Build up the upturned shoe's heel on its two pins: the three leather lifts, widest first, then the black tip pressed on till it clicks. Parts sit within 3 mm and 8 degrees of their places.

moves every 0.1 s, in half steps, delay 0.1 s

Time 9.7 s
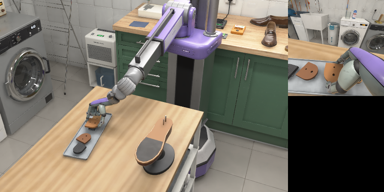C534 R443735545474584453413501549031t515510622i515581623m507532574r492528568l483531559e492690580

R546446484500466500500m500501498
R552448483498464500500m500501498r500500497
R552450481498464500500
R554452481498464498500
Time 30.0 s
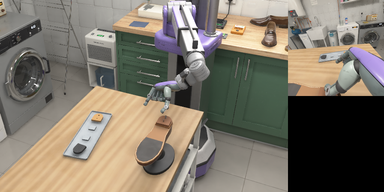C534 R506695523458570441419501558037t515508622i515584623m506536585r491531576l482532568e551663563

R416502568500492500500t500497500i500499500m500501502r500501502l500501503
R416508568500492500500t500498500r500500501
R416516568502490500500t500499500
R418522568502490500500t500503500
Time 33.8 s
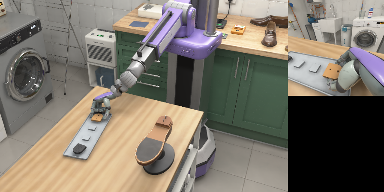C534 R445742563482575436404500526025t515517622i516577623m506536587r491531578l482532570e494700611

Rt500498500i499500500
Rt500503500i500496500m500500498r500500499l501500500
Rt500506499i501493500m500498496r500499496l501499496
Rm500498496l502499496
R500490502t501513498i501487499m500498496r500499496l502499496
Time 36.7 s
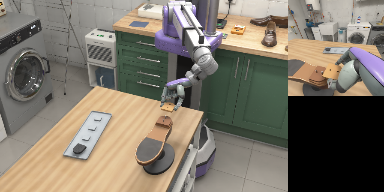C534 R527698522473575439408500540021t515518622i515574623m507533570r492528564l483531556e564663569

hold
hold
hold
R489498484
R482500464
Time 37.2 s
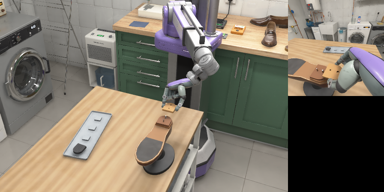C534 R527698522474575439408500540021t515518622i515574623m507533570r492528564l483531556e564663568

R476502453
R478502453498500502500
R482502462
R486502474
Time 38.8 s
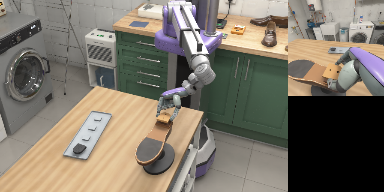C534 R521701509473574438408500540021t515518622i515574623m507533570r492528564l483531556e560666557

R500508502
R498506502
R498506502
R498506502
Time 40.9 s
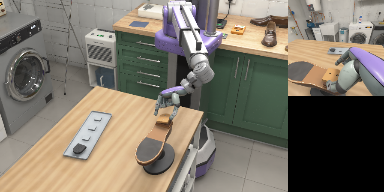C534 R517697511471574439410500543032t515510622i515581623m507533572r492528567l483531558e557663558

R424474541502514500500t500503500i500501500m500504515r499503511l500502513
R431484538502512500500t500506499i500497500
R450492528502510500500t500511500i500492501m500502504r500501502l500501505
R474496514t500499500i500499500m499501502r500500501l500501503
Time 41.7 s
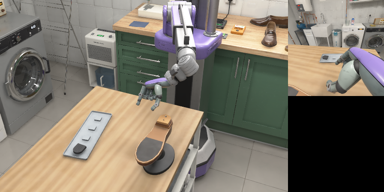C534 R502694519466575444414499551027t515515622i515577623m506536585r491531577l482532569e545659561

Rt500499500i500504499m500501502r500500501l500501502 B503499500
Rt500498501i500506500m500501503r500501502l500501502 B513495500
Rt499494501i499509500 B527490501
R494502499500500498500m500500501l500500502 B540486501
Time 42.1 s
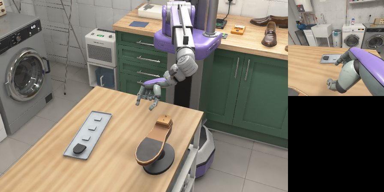C534 R498693516466575444414499551027t515516622i515580623m506536586r491531578l482532569e541659557

B547483501
B550482501
B547483500
B541485500
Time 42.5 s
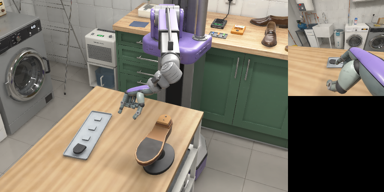C534 R480694502467576444414500551030t515514622i515581623m506536587r491532578l482532570e524659544

B531488501
B516494500
hold
hold
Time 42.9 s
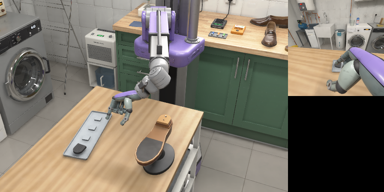C534 R474694497467576444414500551030t515514622i515581623m506536587r491532578l482532570e517659539

hold
hold
hold
hold
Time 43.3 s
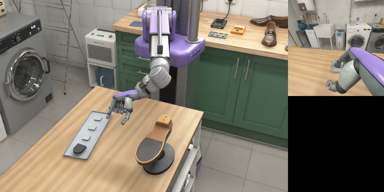C534 R474694497467576444414500551030t515514622i515581623m506536587r491532578l482532570e516659539

R497498505
R480506513500502500500
R457516523500506500500
R438534530502510498500
R427552536502512498500
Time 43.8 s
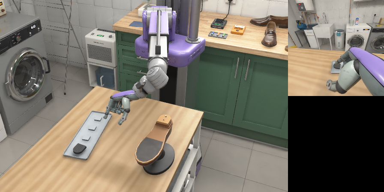C534 R468696500465576445415500553030t515514622i515581623m506536587r491532578l482532570e510662541

R425566539502512498500
R426574541502514500500
R431580536502514500500
R434584533504514497500
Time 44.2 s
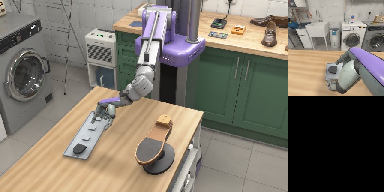C534 R452711507461577449420500561030t515514622i515581623m506536587r491532578l482532570e498675544

R440584532504514497500
R448578529502512498500
R459560523502508498500
R470540517502506498500
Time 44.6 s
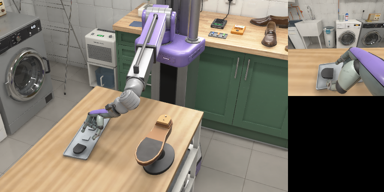C534 R441729513458578454426500567030t515514622i515581623m506536587r491532578l482532570e489689544

R484520511500504500500
R495506505
hold
hold
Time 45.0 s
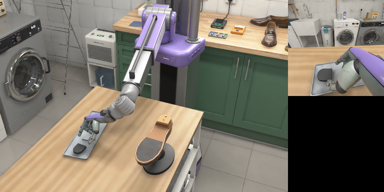C534 R438733515457578455428500569030t515514622i515581623m506536587r491532578l482532570e487691545

R489502492502502498500
R478510479505502495500
R471516474507502493500
R474520478507504493500
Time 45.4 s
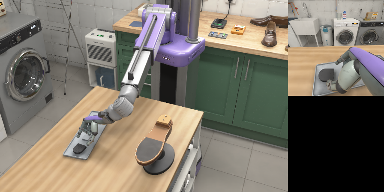C534 R435735512459580457428500570030t515514622i515581623m506536587r491532578l482532570e483692539

R484522486505504493500
R493522495503502495500
R498518500
R498514502t500503500i500502500
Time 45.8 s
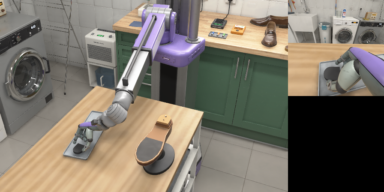C534 R432740509461583461430500571030t515514622i515581623m506536587r491532578l482532570e480695535

R498510502500500500500t500506500i500499500
Ri500498500
Rt500503500
R499498504i500498500
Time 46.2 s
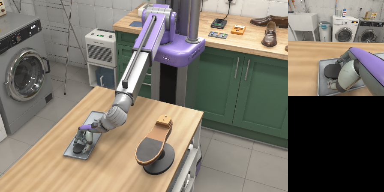C534 R432742509461584461430500571024t515519622i515580623m506536587r491532578l482532570e480697535

Ri500497500
hold
Rt500501500
Rt500501499i500499500m500500499r500499499l500501500
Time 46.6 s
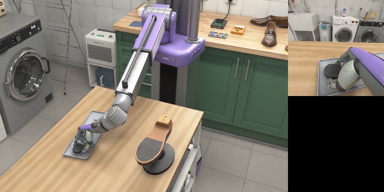C534 R432742509461584461430500571023t515519622i515578623m506536587r491532578l482532570e480697535

Rt500506498i500495500m500499496r500499496l501500497
Rm500498496l502499496
Ri501494500m500498496r500499496l502499496
R499488504t501509498i501491499m500498496r500499496l501499496
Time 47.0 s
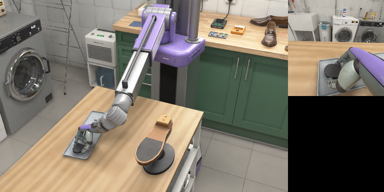C534 R432742509461584461430500571021t515520621i515577623m506535583r492531576l483531567e480697535

R499474504t501510498i501490499m500498496r500499496l501499496
R503466504500494500500t501514498i501487499m500499496r500499496l501499496
R506468501500484500500m500499496r500499496l501500496
R511470502500474500500m500499496r500499496l501500497
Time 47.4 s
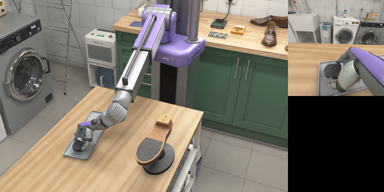C534 R432737509463584460426500567018t515521622i516576623m506533578r492529571l484530561e480692537

R514468502500468500500m500499496r500499496l501500498
R517464503500464500500m500499496r500499496l500500498
R518464501498460500500
R518464501498460500500m500500497r500500496l500501499
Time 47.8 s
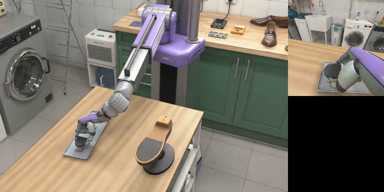C534 R436730509474584452412500547018t515521622i516575623m507531573r492528567l483530558e482686547

R518464501500460500500
R520466501500462500500
R522468500498462500500m500501498r500500497
R522470500498460498500
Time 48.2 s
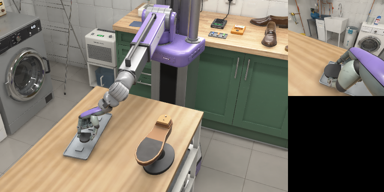C534 R441723508488584447402499521018t515521622i516575623m507532571r492528565l483531557e482681556

R522468500498460498500
R524470498500462500500
R524472498500462500500
R526472498498460500500
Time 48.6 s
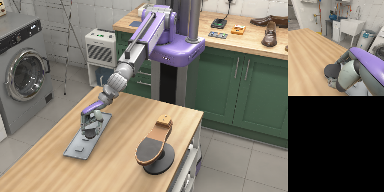C534 R447718507504584446400500492018t515521622i516575623m507532570r492528564l483531557e481676563

R526472498498460498500
R528474497500460498500
R528476497500462498500
R528476497498462498500
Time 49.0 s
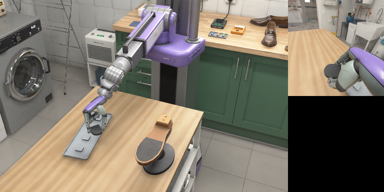C534 R453713506517584448405500468018t515521622i516575623m507532570r492528564l483531557e478672567

R530476497500460500500
R530478495500460500500
R532478495500460498500
R524484496500468498500
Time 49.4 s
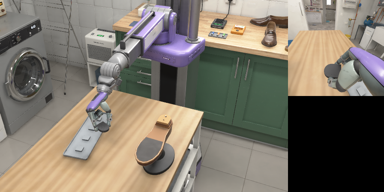C534 R459709505531584455418500443018t515521622i516575623m507532570r492528564l483531557e475669569

R512490500
hold
hold
hold
hold
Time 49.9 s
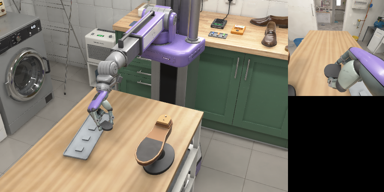C534 R462707504536584459424500435018t515521622i516575623m507532570r492528564l483531557e473667569

R514492500500484498500
R528486495500468498500
R534482494500460500500
R532482495500460500500
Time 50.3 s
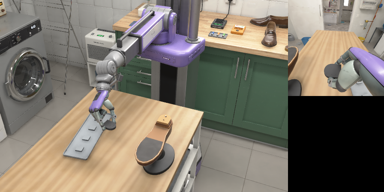C534 R467706504543584466437500422018t515521622i516575623m507532570r492528564l483531557e471665568

R534482494498460498500
R534484494498460498500
R536484494500460500500
R536486494500460500500
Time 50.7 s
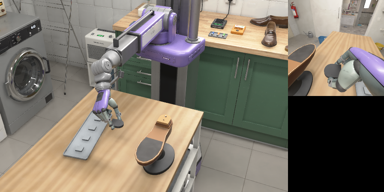C534 R474703502550584479461500408018t515521622i516575623m507532570r492528564l483531557e467663563

R537486494500460498500
R537486494500460498500
R537488494500460498500
R537490494500460498500
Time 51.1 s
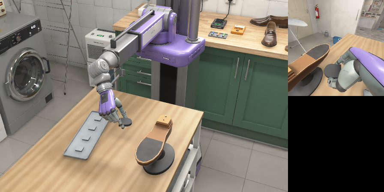C534 R482700501555584493488500401018t515521622i516575623m507532570r492528564l483531557e465661556

R537490494500460500500
R537490492500460500500
R537490494502460498500
R539492494502462498500t502513497
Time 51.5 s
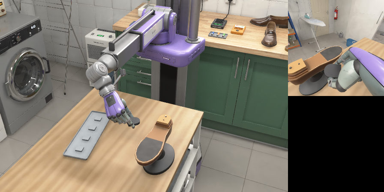C534 R489699500554584507513500401018t515521622i516575623m507532570r492528564l483531557e465660548

R539492494500462500500
R539492494500460500500
R539492494500460498500
R539494494500462498500
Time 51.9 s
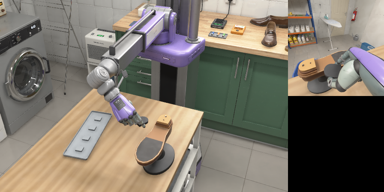C534 R499698498550583524544500410018t516521622i516575623m507532570r492528564l483531557e467659534

R539496494500462500500
R539496494500462500500
R537494494500464500500
R534494496500466500500
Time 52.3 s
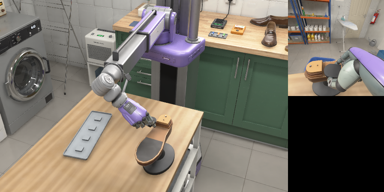C534 R507698497541584537566500425018t516521622i516575623m507532570r492528564l483531557e473659522

R528496497500472500500
R518498499502480498500
R510498500
R502496502500498500500
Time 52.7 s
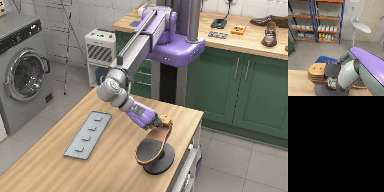C534 R511698496536583543577500436018t516521622i516575623m507532570r492528564l483531557e476659515

hold
hold
hold
R513500518500498500500
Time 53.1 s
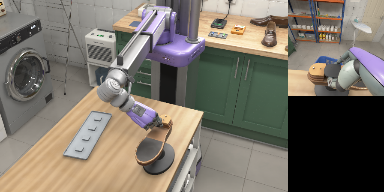C534 R511697496535583543577500436018t516521622i516575623m507532570r492528564l483531557e476658515

R526502534
R534502545500498498500
R534502545498496498500
R528504536
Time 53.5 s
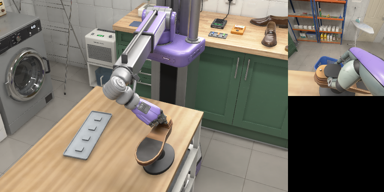C534 R517698504535583543578500437018t516521622i516575623m507532570r492528564l483531557e482659522

R520502525500496498500
R510500514
R503498506500498500500
hold
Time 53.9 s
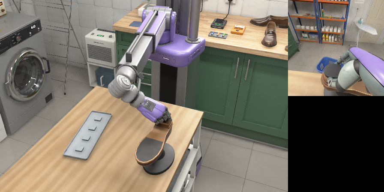C534 R520699507534583543579499439018t516521622i516575623m507532570r492528564l483531557e485660524

Rt500513497
hold
R499498504500500498500
R499502504501498496500
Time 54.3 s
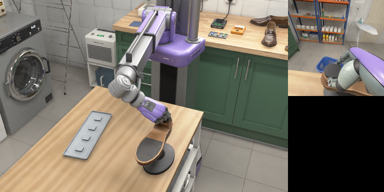C534 R520699507535583543579499439018t515521622i516575623m507532570r492528564l483531557e484660524

R499504504
R500504502
R500502502
hold
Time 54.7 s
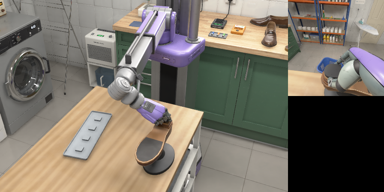C534 R520700507535582544580498440018t515521622i516575623m507532570r492528564l483531557e484662524

R498502502
R498506502
hold
R501502504
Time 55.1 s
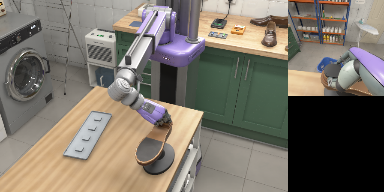C534 R520701507535582544580498440018t516521622i516576623m507532570r492528564l483531557e484663523

R500498502
hold
hold
R499498504
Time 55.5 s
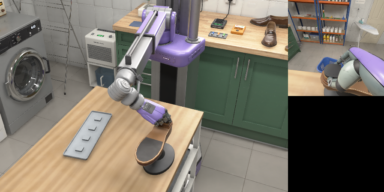C534 R520701507535582545580498440018t516521622i516575623m507532570r492528564l483531557e484663523

hold
hold
Rt499507499i500493500r500500499l501500500
R499496504t500501500i500499500r500500499l501500500
Rt500499500i501500500r499500500l500500501
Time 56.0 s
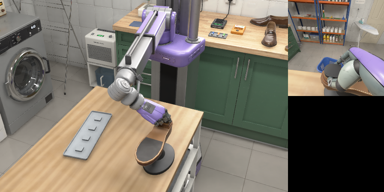C534 R520701507535582544580498440019t516521622i515576623m507532570r492528564l483531557e484662524

R500494502i501500500r499500500l500500501
R500488502t500499500i500501500r500500499
R501480504r500500499
R499474504t500496500i499505500
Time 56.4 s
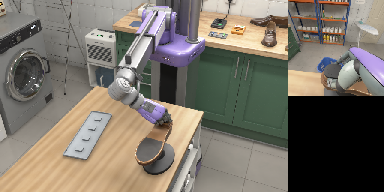C534 R520700507535582544580498440022t516518622i516578623m507532570r492528565l483531557e484661524

R500474502498500500500t500493499i500507499m500501508r500500503l500500506
R508480499494500503500t499494500i499505500m500501511r499502509l500500505
R519488495491500508500t499497500m500503512l500501509
R529494491490500512500m500503509r500501505l500501506
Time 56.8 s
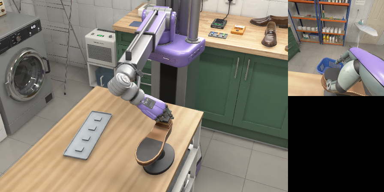C534 R521696506534584542580498440031t516512622i515584623m507533578r492529571l483531561e486657524

R535498488488500512500i500499500m500502506r500501503
R531500491487500510500m500501503r500501503l500501502
R519500495489500508500m500501502r500501503l500501502
R510498498495500505500l500501502
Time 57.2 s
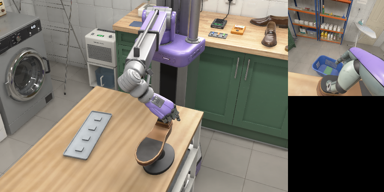C534 R527696503527589536580500440032t515512622i515583623m507536585r492531576l482532567e494654525

Rl500501504
Rl500500503
hold
hold
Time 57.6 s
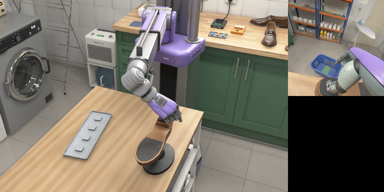C534 R528696503526590534580500440032t515512622i515583623m507536586r492531578l482532570e495654525

R499500504
R499502504
R498506502
R500508502
R500510502
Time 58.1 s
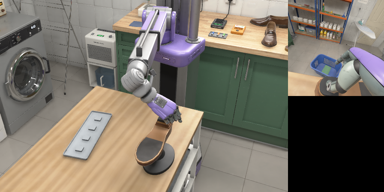C534 R528697503525590534580500440032t516512622i515583623m507536586r492531578l482532570e495655525

R501514504
R501518504
R503522504
R503524504t497499501
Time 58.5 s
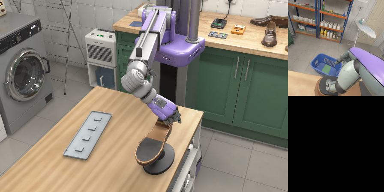C534 R527698503524590535580502440031t518513621i515583623m507536586r492531578l482532570e495655524

R503528506t496499501
R500500500500500500500t495498501
Rt494498501
Rt493498501
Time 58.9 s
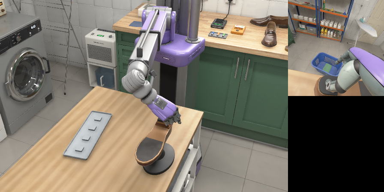C534 R528698502523590536580504441032t516512622i515583623m507536586r492531578l482532570e496654523

Rt496500500
hold
hold
R499484504t497498500i500501500
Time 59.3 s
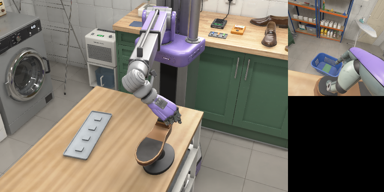C534 R528697502523590536580503440032t515512622i515583623m507536586r492531578l482532570e495654523

R499466504t497494500i500505499
R498452514503500495500t500491500i500508499
R496446527507500493500t502490500i500510499
R495442545511500490500t502490500i500510498
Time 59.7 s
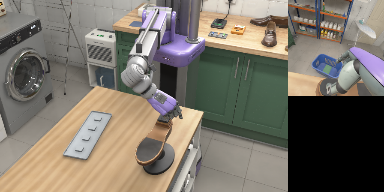C534 R527691504525589537580502440042t513506622i515589622m507536586r492531578l482532570e495650524

R494440560514500490500t502490500i501510498
R494444574516500487500t501489500i500510497
R495450578516500487500i500507498
R494458576514500490500
